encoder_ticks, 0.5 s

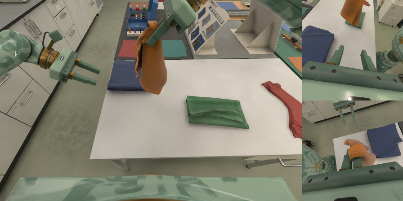R joints 98 30 -72 97 -95 85 -47, 462 -1 1229, 0 64 -76, 100 0 0, 5. L joints 60 63 -54 101 145 -79 -41, 458 211 1091, 3 -82 -58, -100 -4 0, 49. Torso joints 388. Base. Head 0 55. Camera 122 0 1414, 57 0 -82, 0 -100 0
3162,2393,1228,3150,973,3015,1513,5,2727,2768,1428,3196,3701,1154,1578,49,388,0,0,2048,2049,2673

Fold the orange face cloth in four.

3162,2394,1228,3150,973,3015,1511,0,2727,2768,1428,3197,3701,1155,1578,49,388,0,0,2048,2049,2671
